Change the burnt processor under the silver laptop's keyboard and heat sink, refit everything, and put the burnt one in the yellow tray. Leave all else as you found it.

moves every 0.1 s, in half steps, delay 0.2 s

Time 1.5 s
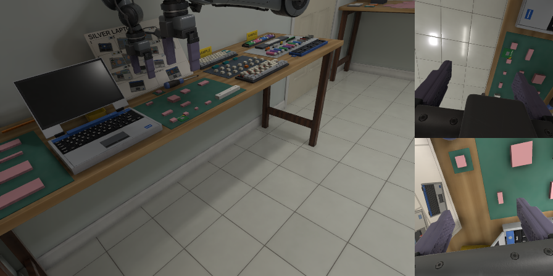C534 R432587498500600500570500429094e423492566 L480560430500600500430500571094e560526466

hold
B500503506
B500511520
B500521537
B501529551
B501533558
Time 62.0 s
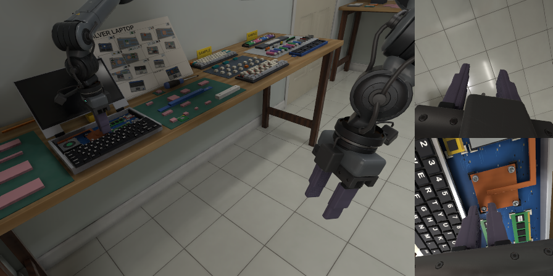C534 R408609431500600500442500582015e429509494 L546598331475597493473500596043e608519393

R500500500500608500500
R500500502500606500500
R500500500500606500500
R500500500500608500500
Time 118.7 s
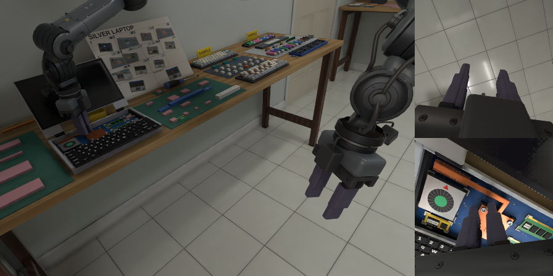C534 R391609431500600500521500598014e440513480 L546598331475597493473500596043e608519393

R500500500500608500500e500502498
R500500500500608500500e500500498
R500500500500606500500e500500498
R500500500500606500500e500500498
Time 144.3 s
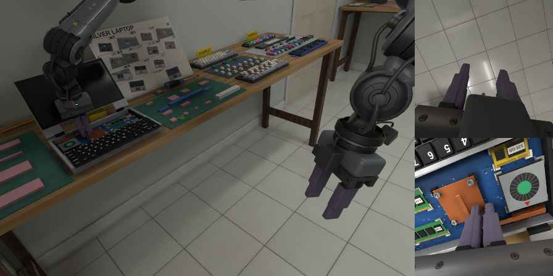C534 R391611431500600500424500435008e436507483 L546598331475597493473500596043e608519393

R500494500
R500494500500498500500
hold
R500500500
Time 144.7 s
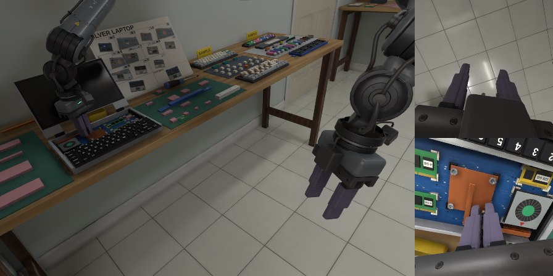C534 R391610431500600500463500407008e435503483 L546598331475597493473500596043e608519393

hold
hold
R500504500
R500506500500500500510
R500504500500500500506
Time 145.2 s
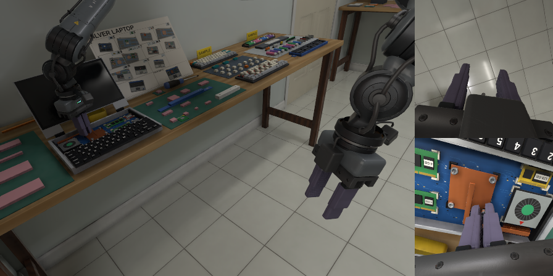C534 R391610431500600500463500407008e435503483 L546598331475597493473500596043e608519393

hold
R500500500
hold
hold
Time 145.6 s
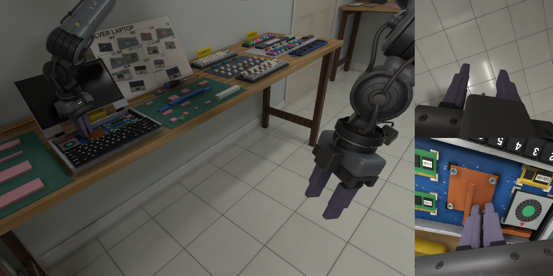C534 R391611431500600500463500407010e435504483 L546598331475597493473500596043e608519393

R500498500500502500500
R500492500500516500500
R502484500500530500518
R508478501500528500500
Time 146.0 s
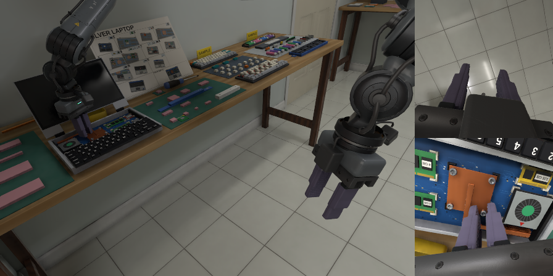C534 R391611431500600500461500408014e435504483 L546598331475597493473500596043e608519393

R516478500500522500536
R522482501500520500500
R528486500500522500534
R526488499500524500500
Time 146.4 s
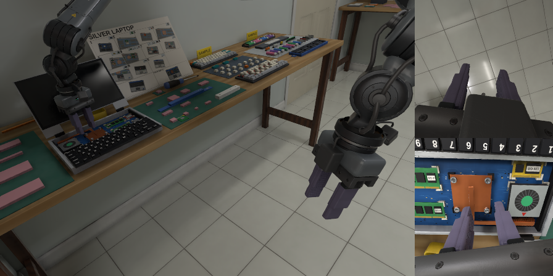C534 R394606431500600500443500418041e433500485 L546598331475597493473500596043e608519393

R524490499500522498500
R516492500500514498500e495500511
R508496501500506500500
hold
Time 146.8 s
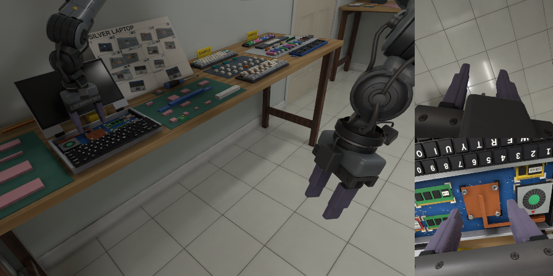C534 R399604431500600500430500428068e430497489 L546598331475597493473500596043e608519393

hold
hold
R500524498
R500546498
R502544498
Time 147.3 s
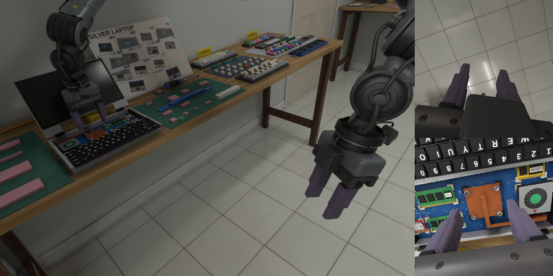C534 R400603431500600500429500429068e429497490 L546598331475597493473500596043e608519393

R500530498
R498514500
hold
hold
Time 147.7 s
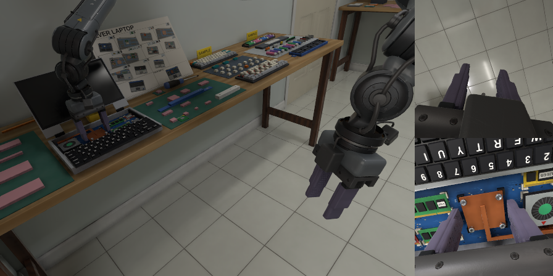C534 R400612431500600500429500429068e432504487 L547598331475597493473500596043e608519393

R500500500500500500488
hold
hold
hold
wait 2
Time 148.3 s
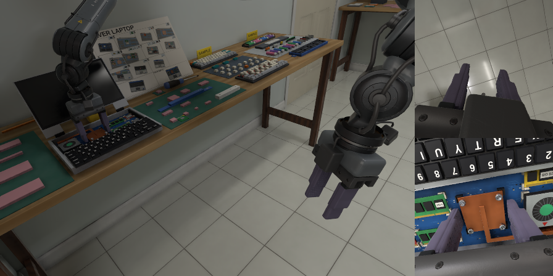C534 R400612431500600500429500429063e432504487 L546598331475597493473500596043e608519393

hold
R500500500500500500494
hold
R500496500
R500494500
R500492498
R500492498
